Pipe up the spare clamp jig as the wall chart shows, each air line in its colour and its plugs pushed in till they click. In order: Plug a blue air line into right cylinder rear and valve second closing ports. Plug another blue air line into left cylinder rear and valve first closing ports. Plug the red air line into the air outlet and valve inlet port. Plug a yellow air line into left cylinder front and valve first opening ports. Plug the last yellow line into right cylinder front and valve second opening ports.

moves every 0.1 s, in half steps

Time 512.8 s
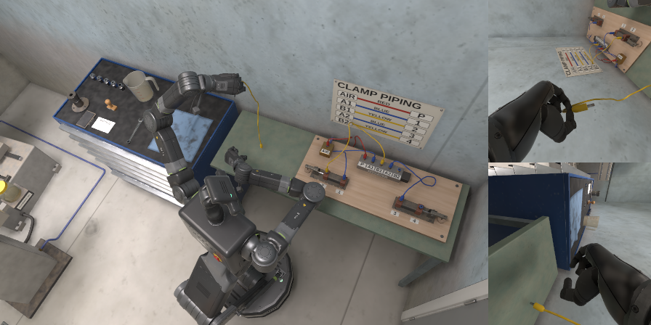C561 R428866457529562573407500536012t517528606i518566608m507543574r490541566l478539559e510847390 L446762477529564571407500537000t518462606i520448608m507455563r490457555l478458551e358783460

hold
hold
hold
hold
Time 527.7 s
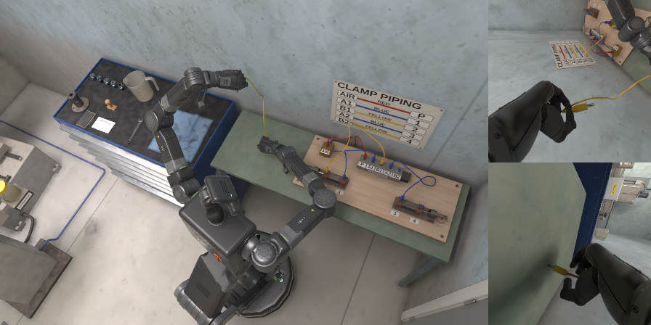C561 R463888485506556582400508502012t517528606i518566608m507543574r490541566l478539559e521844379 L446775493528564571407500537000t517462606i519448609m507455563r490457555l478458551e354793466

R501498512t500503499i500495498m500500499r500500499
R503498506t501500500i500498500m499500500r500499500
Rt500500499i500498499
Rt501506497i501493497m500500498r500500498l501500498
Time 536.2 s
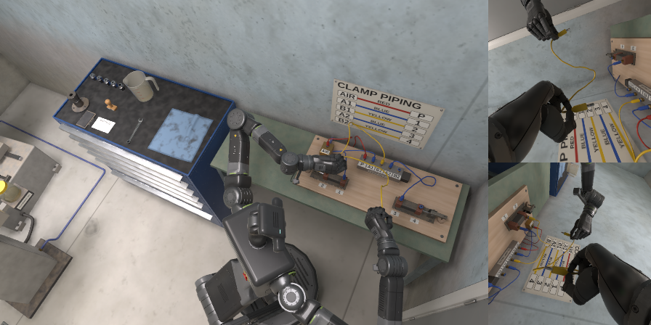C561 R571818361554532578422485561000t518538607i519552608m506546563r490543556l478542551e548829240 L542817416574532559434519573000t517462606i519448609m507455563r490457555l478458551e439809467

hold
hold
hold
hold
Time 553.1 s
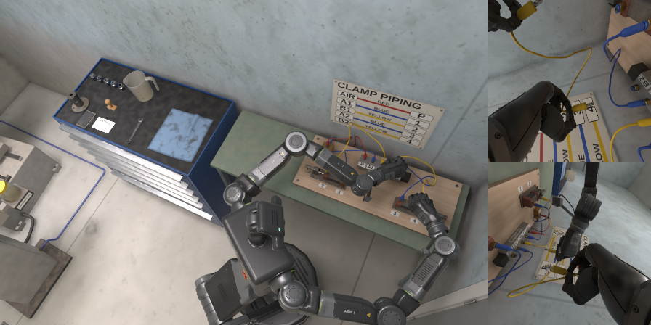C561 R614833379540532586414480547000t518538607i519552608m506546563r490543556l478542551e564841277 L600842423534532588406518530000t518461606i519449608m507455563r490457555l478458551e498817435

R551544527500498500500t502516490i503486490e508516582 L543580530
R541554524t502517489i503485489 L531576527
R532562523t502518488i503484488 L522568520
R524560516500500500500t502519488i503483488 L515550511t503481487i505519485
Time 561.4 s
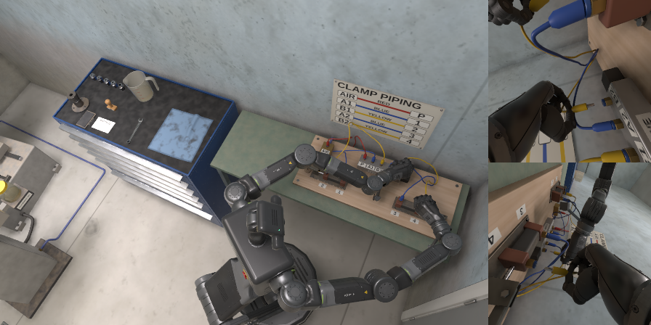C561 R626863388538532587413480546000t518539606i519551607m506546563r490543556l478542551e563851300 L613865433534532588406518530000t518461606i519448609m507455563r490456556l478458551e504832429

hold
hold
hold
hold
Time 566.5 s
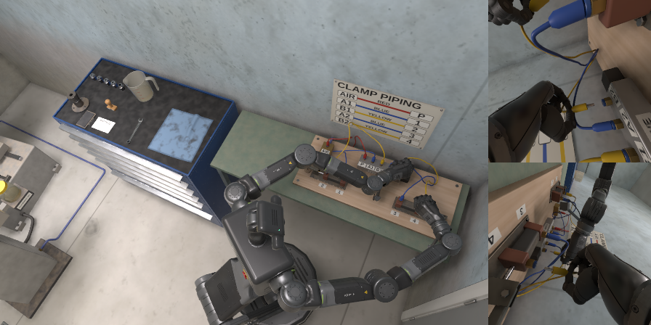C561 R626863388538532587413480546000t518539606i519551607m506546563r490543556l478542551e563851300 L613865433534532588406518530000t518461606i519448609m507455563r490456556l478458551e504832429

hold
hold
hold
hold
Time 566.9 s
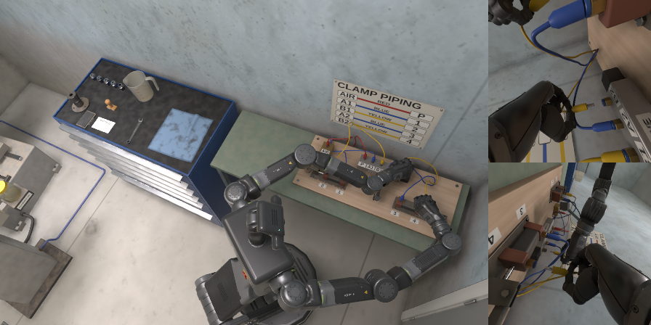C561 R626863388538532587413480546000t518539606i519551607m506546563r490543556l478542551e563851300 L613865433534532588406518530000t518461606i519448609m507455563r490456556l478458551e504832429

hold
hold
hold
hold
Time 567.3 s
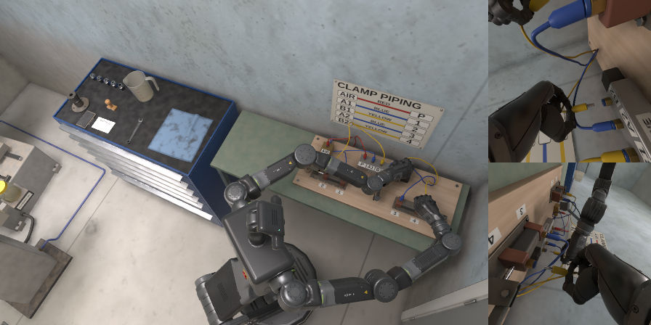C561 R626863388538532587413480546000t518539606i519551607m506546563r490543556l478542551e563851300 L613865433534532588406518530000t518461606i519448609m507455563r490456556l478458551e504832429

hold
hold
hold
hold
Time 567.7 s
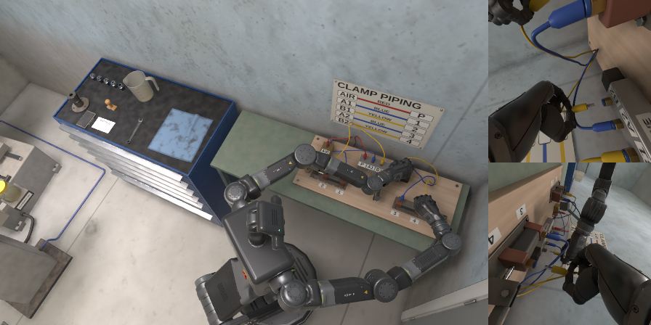C561 R626863388538532587413480546000t518539606i519551607m506546563r490543556l478542551e563851300 L613865433534532588406518530000t518461606i519448609m507455563r490456556l478458551e504832429

hold
hold
hold
hold
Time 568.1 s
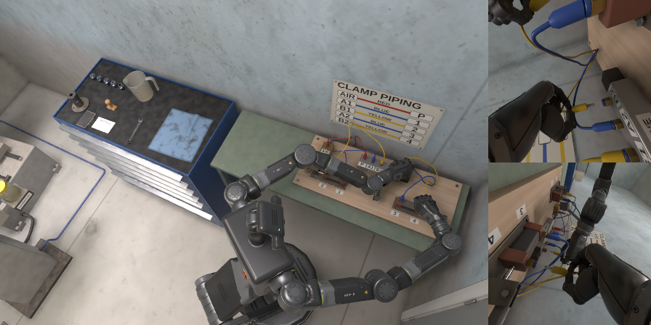C561 R626863388538532587413480546000t518539606i519551607m506546563r490543556l478542551e563851300 L613865433534532588406518530000t518461606i519448609m507455563r490456556l478458551e504832429

hold
hold
hold
hold
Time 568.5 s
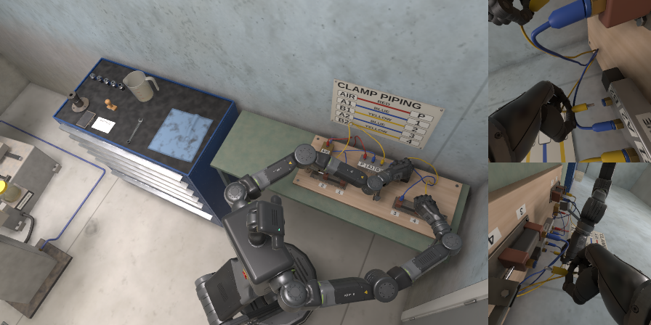C561 R626863388538532587413480546000t518539606i519551607m506546563r490543556l478542551e563851300 L613865433534532588406518530000t518461606i519448609m507455563r490456556l478458551e504832429

hold
hold
hold
hold
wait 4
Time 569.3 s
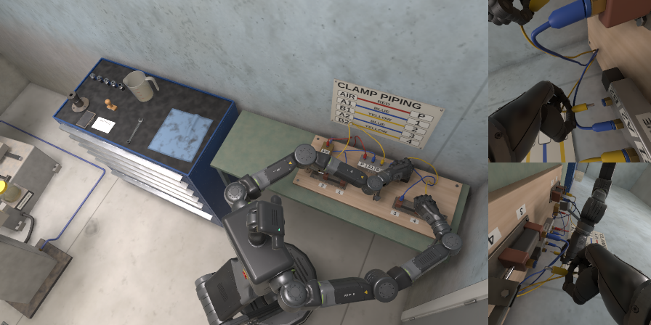C561 R626863388538532587413480546000t518539606i519551607m506546563r490543556l478542551e563851300 L613865433534532588406518530000t518461606i519448609m507455563r490456556l478458551e504832429

hold
hold
hold
hold
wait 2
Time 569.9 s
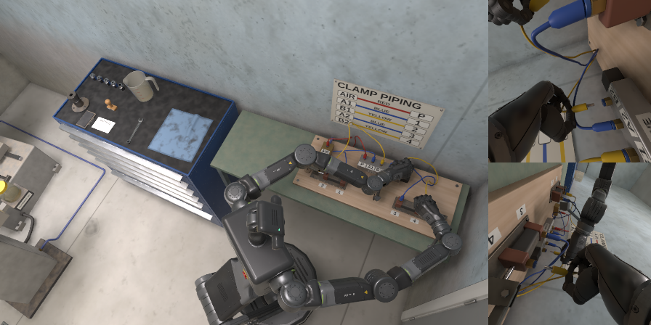C561 R626863388538532587413480546000t518539606i519551607m506546563r490543556l478542551e563851300 L613865433534532588406518530000t518461606i519448609m507455563r490456556l478458551e504832429

hold
hold
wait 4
L496504500506500495500
L494510499511500491500
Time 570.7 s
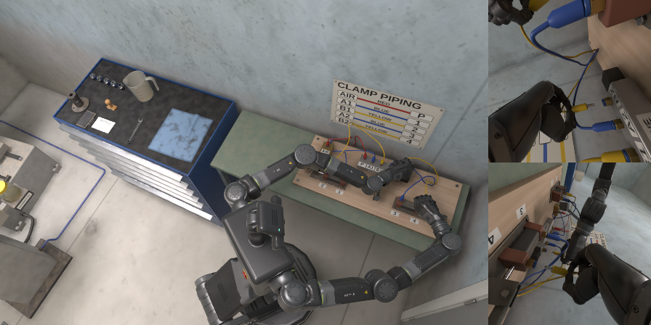C561 R626863388538532587413480546000t518539606i519551607m506546563r490543556l478542551e563851300 L613865433535530589407519530000t518461606i519448609m507455563r490456556l478458551e504833429

L494512497
L496510500
L496508502
L496508502
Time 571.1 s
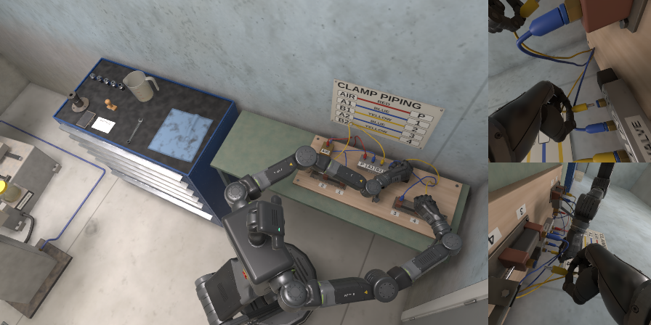C561 R626863388538532587413480546000t518539606i519551607m506546563r490543556l478542551e563851300 L613868432536526590407520531000t518461606i519448609m507455563r490456556l478458551e504835429

L496506500
L498508500e503502492
L498508500
L496506502
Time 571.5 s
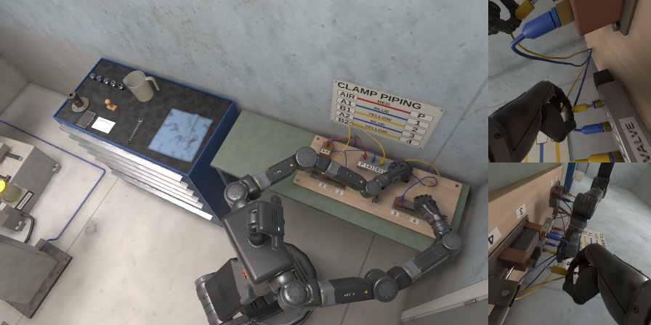C561 R626862388538532587413480546000t518539606i519551607m506546563r490543556l478542551e563850300 L613870433535526590407520531000t517461606i519448609m507455563r490456556l478458551e504836428

L496510500
L496512500t502488493i503513491
R496496500 L498518500t502485491i503515489
L498520502t503483489i504517487
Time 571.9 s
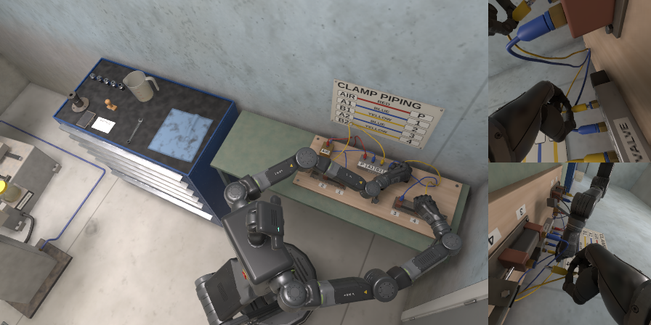C561 R626863388538532587413480546000t518539606i519551607m506546563r490543556l478542551e563850300 L613871433535526590407520531000t517461606i519448609m507455563r490456556l478458551e504837428

L498522500t503482488i504518486
L496528498t504480486i505520484
L496534498t504479485i505521483
L498534500
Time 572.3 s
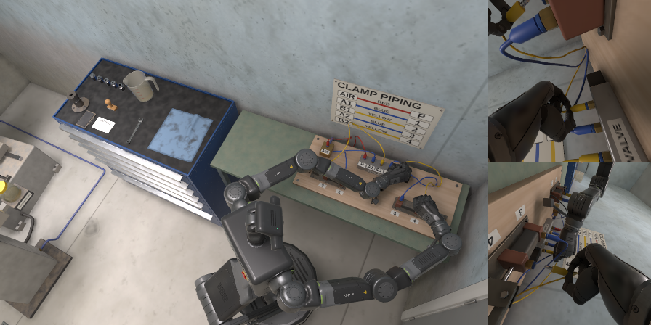C561 R625862388538532587413480546000t518539606i519551607m506546563r490543556l478542551e563850301 L613873433535526590407521531000t517461606i519448608m507455563r490456556l478458551e505839427

L498532498
hold
hold
hold
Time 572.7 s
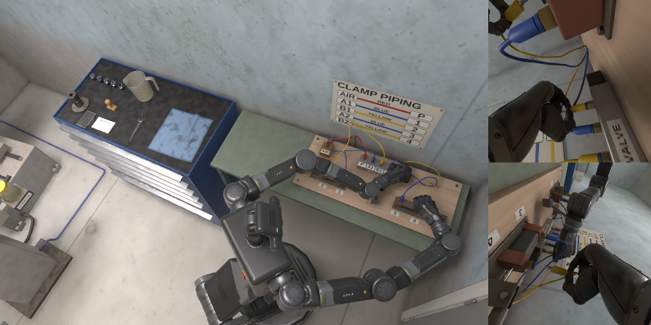C561 R625862388538532587413480546000t518539606i519551607m506546563r490543556l478542551e563850301 L613873433535525590407521530000t517460606i519448608m507455563r490456556l478458551e505839427

hold
hold
hold
hold
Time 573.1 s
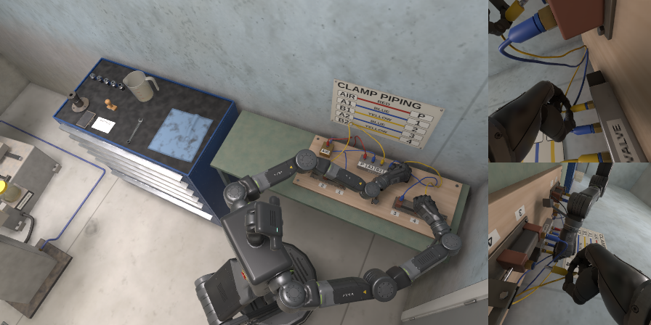C561 R625862388538532587413480546000t518539606i519551607m506546563r490543556l478542551e563850301 L613873433535526590407521530000t517460606i519448608m507455563r490456556l478458551e505839427

hold
hold
hold
hold
hold
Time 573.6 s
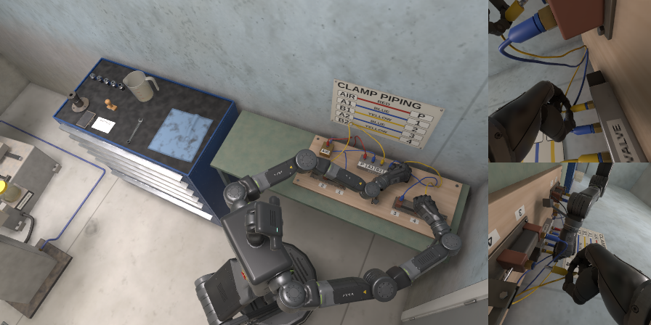C561 R625862388538532587413480546000t518539606i519551607m506546563r490543556l478542551e563850301 L613873433535526590407521530000t517460606i519448608m507455563r490456556l478458551e505839427

hold
hold
hold
hold
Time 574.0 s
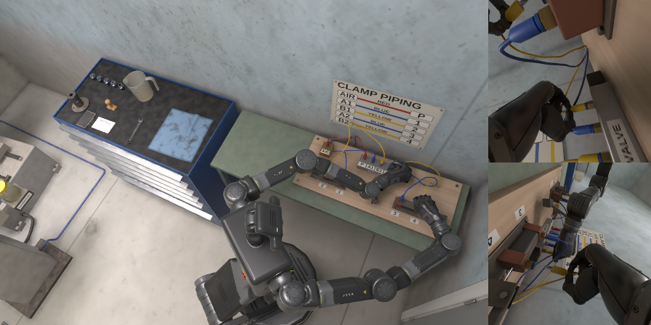C561 R625862388538532587413480546000t518539606i519551607m506546563r490543556l478542551e563850301 L613873433535526590407521530000t517460606i519448608m507455563r490456556l478458551e505839427

hold
hold
hold
hold
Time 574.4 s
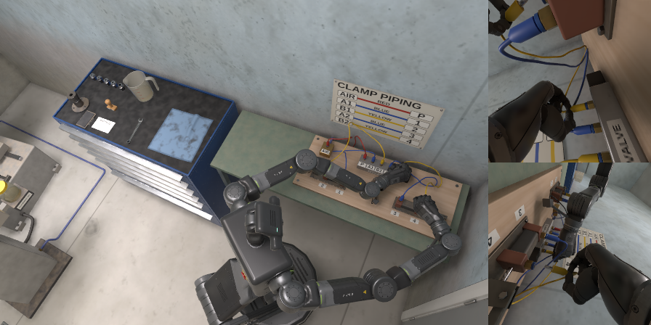C561 R625862388538532587413480546000t518539606i519551607m506546563r490543556l478542551e563850301 L613873433535526590407521530000t517460606i519448608m507455563r490456556l478458551e505839427

hold
hold
hold
hold
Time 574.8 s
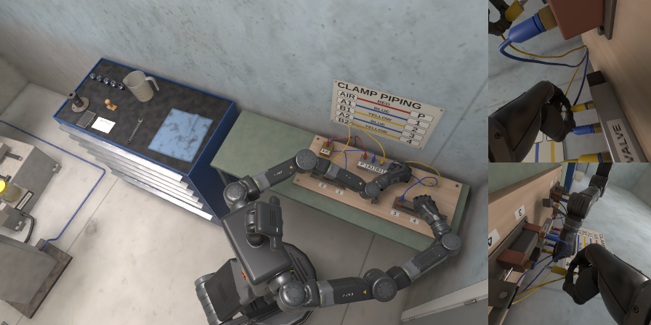C561 R625862387538532587413480546000t518539606i519551607m506546563r490543556l478542551e563850301 L613873433535526590407521530000t517460606i519448608m507455563r490456556l478458551e505839427

hold
hold
hold
hold
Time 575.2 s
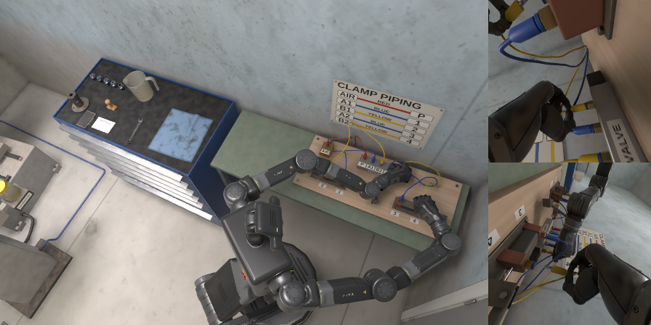C561 R625862387538532587413480546000t518539606i519551607m506546563r490543556l478542551e563850301 L613873433535526590407521530000t517460606i519448608m507455563r490456556l478458551e505839427

hold
hold
hold
hold
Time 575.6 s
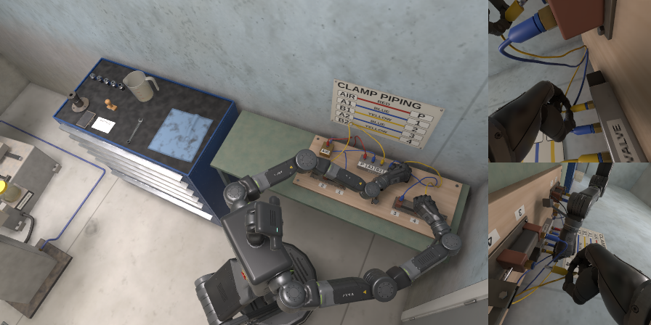C561 R625862387538532587413480546000t518539606i519551607m506546563r490543556l478542551e563850301 L613873433535526590407521530000t517460606i519448608m507455563r490456556l478458551e505839427

hold
hold
hold
hold
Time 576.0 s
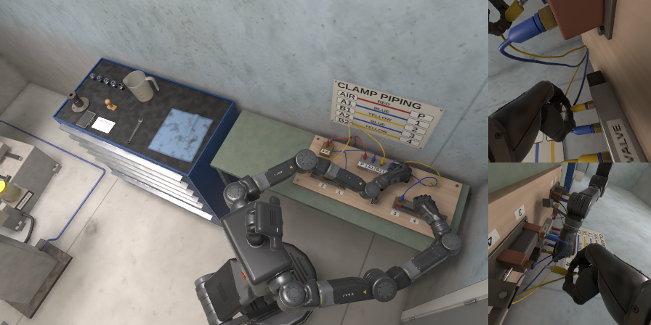C561 R625862388538532587413480546000t518539606i519551607m506546563r490543556l478542551e563850301 L613873433535526590407521530000t517460606i519448608m507455563r490456556l478458551e505839427

hold
hold
hold
hold
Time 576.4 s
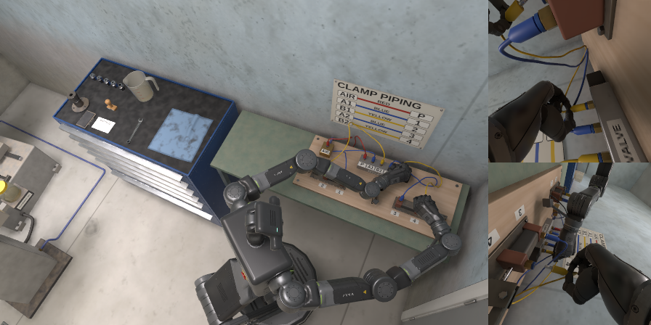C561 R625862388538532587413480546000t518539606i519551607m506546563r490543556l478542551e563850301 L613873433535526590407521530000t517460606i519448608m507455563r490456556l478458551e505839427

hold
hold
hold
hold
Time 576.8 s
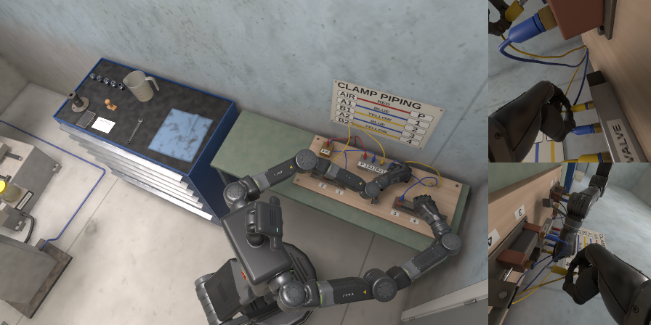C561 R625862388538532587413480546000t518539606i519551607m506546563r490543556l478542551e563850301 L613873433535526590407521530000t517460606i519448608m507455563r490456556l478458551e505839427

hold
hold
hold
hold
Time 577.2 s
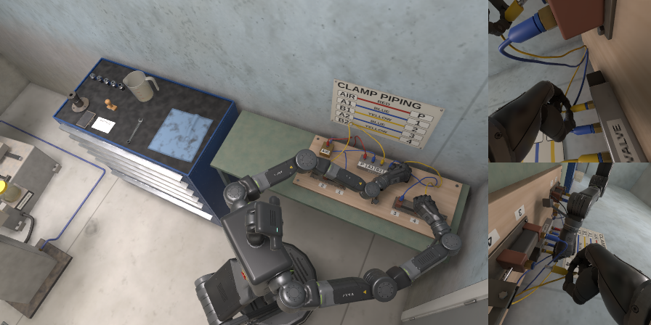C561 R625862388538532587413480546000t518539606i519551607m506546563r490543556l478542551e563850301 L613873433535526590407521530000t517460606i519448608m507455563r490456556l478458551e505839427

hold
L498520498500500502500
L498508498
L496498500500500500500
L496488500
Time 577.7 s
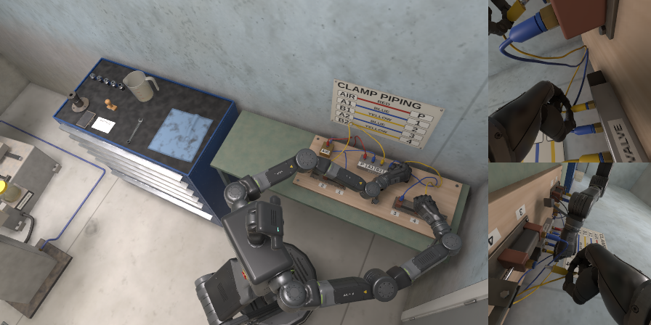C561 R626862388538532587413480546000t518539606i519551607m506546563r490543556l478542551e563850301 L613873433535526590407521530000t517460606i519448608m507455563r490456556l478458551e504839428

L496488500
L496490500502500498500t503481487i504519485
Lt503480486i505519484
Lt503479485i505520483
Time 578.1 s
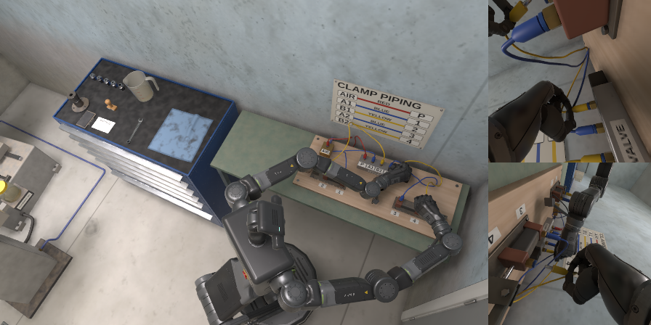C561 R626862388538532587413480546000t518539606i519551607m506546563r490543556l478542551e563850300 L613872433535525590407521531000t518461606i519449608m507455563r490456556l478458551e504838428

hold
hold
hold
hold
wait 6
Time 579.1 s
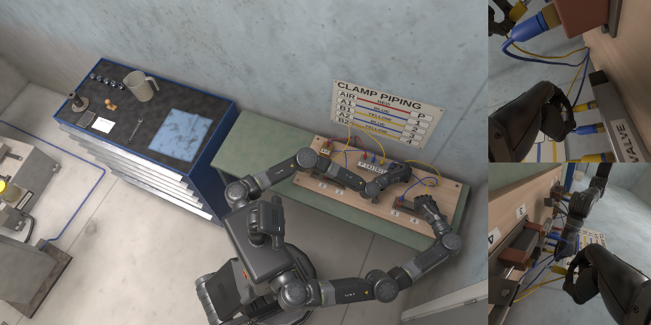C561 R626862388538532587413480546000t518539606i519551607m506546563r490543556l478542551e563850300 L613872433535525590407521531000t518461606i519449608m507455563r490456556l478458551e504838428

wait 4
L496496500
hold
hold
hold
Rt503517489i504484489 Lt503480486i505520484
